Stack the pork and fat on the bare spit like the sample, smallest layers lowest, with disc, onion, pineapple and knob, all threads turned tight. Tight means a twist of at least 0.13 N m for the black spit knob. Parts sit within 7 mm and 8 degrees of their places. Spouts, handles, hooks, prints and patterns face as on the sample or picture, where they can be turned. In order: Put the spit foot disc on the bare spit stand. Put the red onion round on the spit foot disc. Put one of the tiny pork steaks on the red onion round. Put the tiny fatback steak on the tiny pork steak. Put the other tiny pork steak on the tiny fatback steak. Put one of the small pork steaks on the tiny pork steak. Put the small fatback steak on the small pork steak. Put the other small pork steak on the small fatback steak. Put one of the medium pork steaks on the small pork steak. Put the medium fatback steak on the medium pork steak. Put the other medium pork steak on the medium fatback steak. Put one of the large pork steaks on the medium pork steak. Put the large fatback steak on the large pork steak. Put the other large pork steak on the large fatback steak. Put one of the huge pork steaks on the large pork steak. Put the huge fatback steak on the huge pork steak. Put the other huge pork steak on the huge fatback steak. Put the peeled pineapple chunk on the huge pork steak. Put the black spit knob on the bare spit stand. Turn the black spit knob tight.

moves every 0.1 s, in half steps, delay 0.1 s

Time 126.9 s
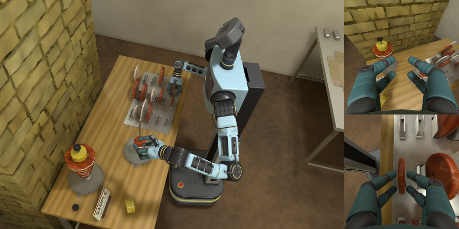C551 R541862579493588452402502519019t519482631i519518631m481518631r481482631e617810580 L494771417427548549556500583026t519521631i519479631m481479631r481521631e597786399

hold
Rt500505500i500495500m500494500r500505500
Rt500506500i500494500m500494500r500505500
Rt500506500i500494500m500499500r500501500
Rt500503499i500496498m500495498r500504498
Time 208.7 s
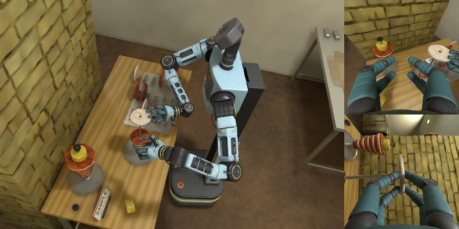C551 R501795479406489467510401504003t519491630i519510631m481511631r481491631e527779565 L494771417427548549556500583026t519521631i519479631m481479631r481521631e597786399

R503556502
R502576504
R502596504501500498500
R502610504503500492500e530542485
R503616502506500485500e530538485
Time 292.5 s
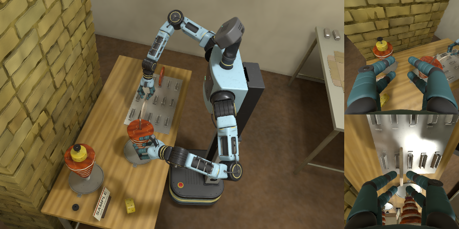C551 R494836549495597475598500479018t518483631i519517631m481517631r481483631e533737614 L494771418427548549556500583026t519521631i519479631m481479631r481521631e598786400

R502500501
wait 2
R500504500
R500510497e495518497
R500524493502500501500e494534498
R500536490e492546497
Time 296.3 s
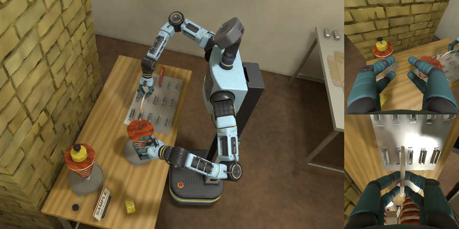C551 R493830546494597476597501477002t519493630i519511630m481510631r481491630e534742617 L494771418427548549556500583026t519521631i519479631m481479631r481521631e598786400

R503410465471558516500
R501394457464568516500
R500384448457572516500
R500380441451572514500e520480514
R501380437445570512500e511488505
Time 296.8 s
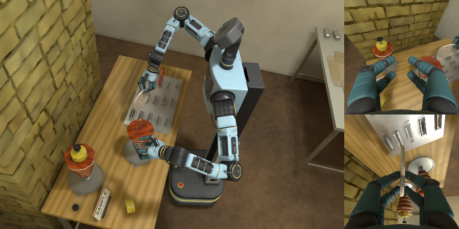C551 R492810538470588464578502438002t519493630i519511630m481510631r481491630e541737623 L494771418427548549556500583026t519521631i519479631m481479631r481521631e598786400

R501384432440568512500e500496497
R502392428437566509500e487504491
R503402426431562507500
R506412423428556508500
R508428420424552507500
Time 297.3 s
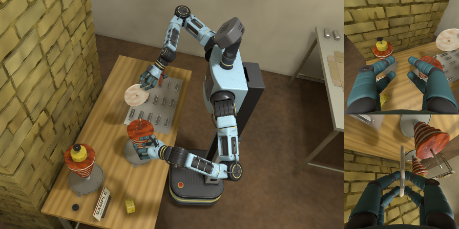C551 R491786523442567453540473412002t519493630i519511630m481510631r481491630e540736622 L494771418427548549556500583026t519521631i519479631m481479631r481521631e598786400

R513442416421548508500
R519462415418542505500
R525480412413538505500e446600413
R534506414411532505500e458620407
R540528416409528507500e474634398
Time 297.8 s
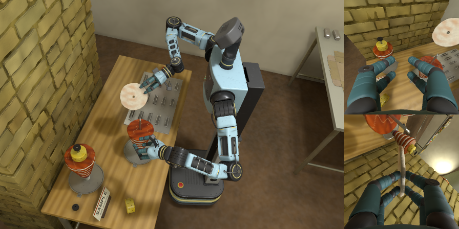C551 R492774504422535448513428432002t519493630i519511630m481510631r481491630e528750609 L494771417427548549556500583026t519521631i519479631m481479631r481521631e598786400

R547552423412522506500t500515492m500472483e497644400
R550568430417516507500e518640405
R550574443427510507500e532622420
R547572455441504507500e536594435
R534554473464500506500
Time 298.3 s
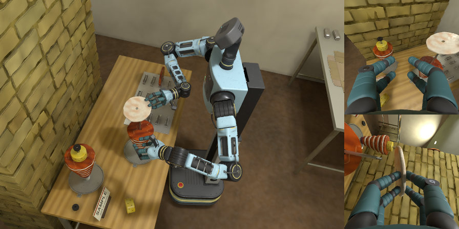C551 R500784487413500451508401486002t519493630i519512631m481510631r481492630e528778587 L494771417427548549556500583026t519521631i519479631m481479631r481521631e598786400

R518532488482498504500t500515493i500472483r500525485
hold
R502504504
hold
hold
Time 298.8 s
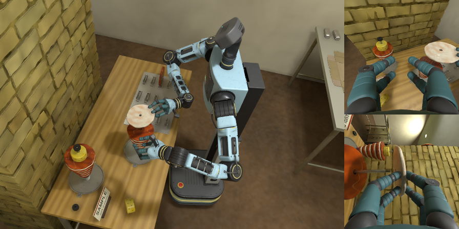C551 R504791484413490452510400502002t519493630i519512631m481511631r481492630e531786583 L494771418427548549556500583026t519521631i519479631m481479631r481521631e598786400

Rt500514493r500524486
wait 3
R503496502
hold
hold
R502500501497500505500
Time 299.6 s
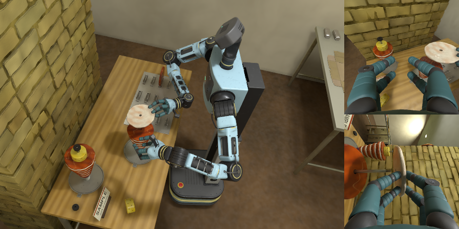C551 R505791484413491452510400502002t519493630i519512631m481511631r481492630e531786583 L494771417427548549556500583026t519521631i519479631m481479631r481521631e598786400

R502504501493500510500t500514494i500471482m500471482
R503512500490500517500
R503516500487500522500
R503520500488500521500
R503522500492500514500
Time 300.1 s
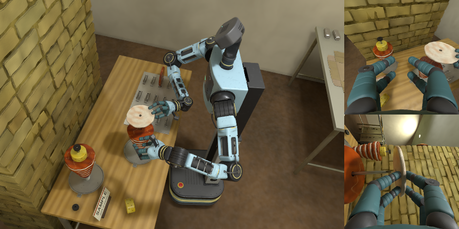C551 R504793483414480453519402507003t519493630i519512631m481511631r481492630e532787582 L494771417427548549556500583026t519521631i519479631m481479631r481521631e598786400

R502528501
R503536502r500523487e506510492
R503548502503500495500e507510493
R503558502508500486500e508512496
R503564502512500476500e509512501
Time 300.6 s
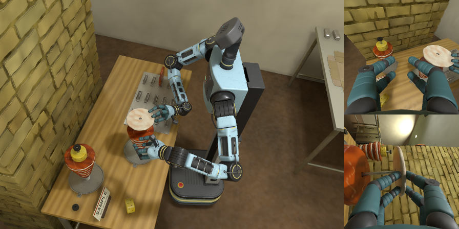C551 R504801483414477453521403508002t519493630i519512631m481511631r481492630e534790580 L494771417427548549556500583026t519521631i519479631m481479631r481521631e598786400

R502564501515500472500e509510504
R502550501513500475500t500514494i500471481m500470481e507506505
R502534501509500480500t500510496i500477487m500477487r500518491e503502502
R503518502505500489500t500504499i500492497m500492497r500506498
Rt500499500i500501500m500501500r500499500
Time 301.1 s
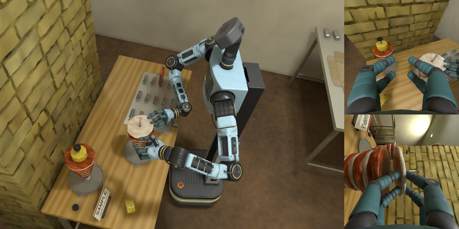C551 R504814483412498452503400499004t519492630i519512631m481511631r481491630e536792580 L494771417427548549556500583026t519521631i519479631m481479631r481521631e598786400

Rt500497500i500503500m500503500r500497500
R500498503t500495500i500504500m500504500r500496500
Ri500503499m500503499
Ri500500499r500498500
Rr500499499
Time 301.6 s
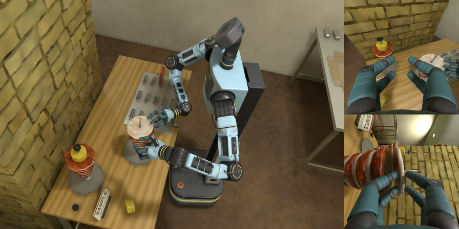C551 R504814483412499452502400499013t519487630i519517631m481515631r481486631e536792580 L494771418427548549556500583026t519521631i519479631m481479631r481521631e598786400

Ri500499500
Rt500500499
hold
Rt500501499r500502499
Rr500502500
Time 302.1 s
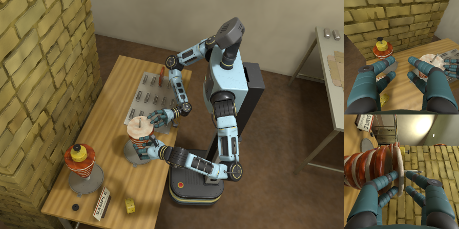C551 R504814483412499452502400499013t519486630i519516631m481516631r481485630e536792580 L494771417427548549556500583026t519521631i519479631m481479631r481521631e598786400

hold
R503498502r500502500
R509498504t500502500r500502500
R517498510
R535500520r500503500
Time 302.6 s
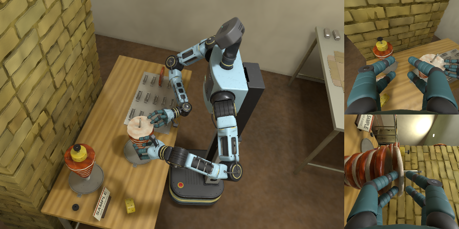C551 R505814483412499452502400498013t519487630i519516631m481516631r481486630e536792581 L494771417427548549556500583026t519521631i519479631m481479631r481521631e598786400

R547500531503500500500t500498500i500502500m500503500r500499500
R544500541517502500500t500496501i500503500r500498500
R531500549536502498500t500495501m500502500r500496500e492486531
R511504557557502496500e482468539
R495506565571500494500e476454544
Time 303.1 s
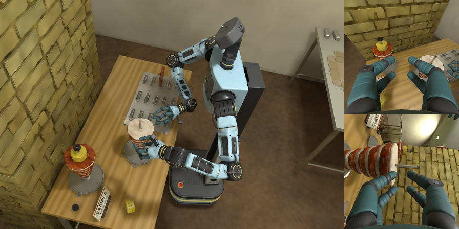C551 R512814492412508453501402481020t519482631i519518631m481519631r481483631e536791587 L494771418427548549556500583026t519521631i519479631m481479631r481521631e598786400

R486506576580498491500e475442553
R481508585586492490500e474432560
R480508594587488488500e474418568
R477510601588482486500e480408569
R477512609588478484500e490400576
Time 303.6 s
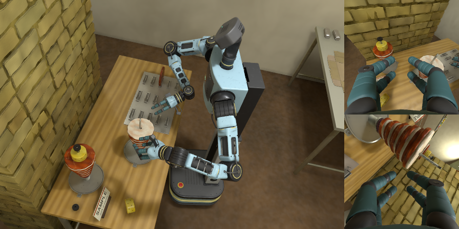C551 R509817507416537462498426432021t519482631i519519631m481519631r481482631e532780597 L494771417427548549556500583026t519521631i519479631m481479631r481521631e598786400

R475514615585472480500e505396579
R477514619582468477500e517392580
R481514624581464476500e527392576
R486516627577460474500e538396571
R489516630574456472500e550408567 Le498498499
